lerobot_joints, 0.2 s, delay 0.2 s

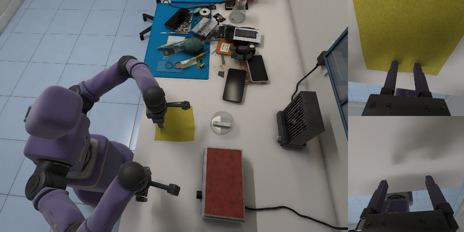R joints 132 36 -77 88 107 -115 57, 434 -129 53, 0 0 -100, 0 -100 0, 68. L joints 130 35 -84 90 106 -107 64, 443 112 19, 0 0 -100, 9 -100 0, 28. Torso joints 30. Camera 571 -198 700, -11 44 -89, 99 11 -6
{"right_j1.pos": 131.7, "right_j2.pos": 35.9, "right_j3.pos": -77.3, "right_j4.pos": 87.7, "right_j5.pos": 106.9, "right_j6.pos": -114.8, "right_j7.pos": 57.3, "right_grip.pos": 100, "left_j1.pos": 130.2, "left_j2.pos": 34.6, "left_j3.pos": -83.6, "left_j4.pos": 89.7, "left_j5.pos": 106.0, "left_j6.pos": -106.9, "left_j7.pos": 63.6, "left_grip.pos": 41, "t1.pos": 29.8}

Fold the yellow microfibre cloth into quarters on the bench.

{"right_j1.pos": 131.6, "right_j2.pos": 35.8, "right_j3.pos": -77.4, "right_j4.pos": 87.6, "right_j5.pos": 106.9, "right_j6.pos": -114.7, "right_j7.pos": 57.3, "right_grip.pos": 100, "left_j1.pos": 131.6, "left_j2.pos": 35.5, "left_j3.pos": -88.2, "left_j4.pos": 91.3, "left_j5.pos": 107.0, "left_j6.pos": -103.1, "left_j7.pos": 63.3, "left_grip.pos": 41, "t1.pos": 30.2}
